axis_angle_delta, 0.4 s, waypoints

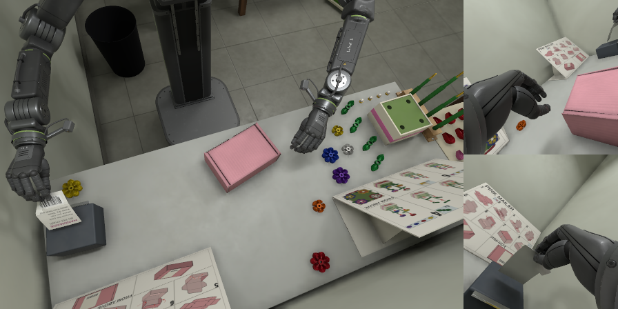R 539 -488 968, 74 -7 -67, 67 -6 74, 0, tips 13 36 103, 18 44 105, 4 46 105, -11 43 102, -23 43 92. L 582 148 906, 21 -54 -82, -73 47 -50, 14, tips 13 -26 104, 18 -53 106, 3 -53 105, -11 -53 102, -23 -54 92. Base. Camera 794 -175 1584, -32 19 -93, 34 94 7

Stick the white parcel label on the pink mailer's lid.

right position: 0.0 0.0 0.4; rotation: -0.22 -0.97 -0.08 0.1; thumb: 0.0 0.7 -0.3; index: -0.1 -0.6 -0.2; middle: 0.0 -0.3 -0.1; ring: 0.0 0.1 0.0; little: 0.0 0.0 0.0
left position: 0.0 0.0 0.0; gripper: 1.5; thumb: 0.0 0.0 0.0; index: 0.0 0.0 0.0; middle: 0.0 0.0 0.0; ring: 0.0 0.0 0.0; little: 0.0 -0.1 0.0
base: 0.0 0.0 0.0
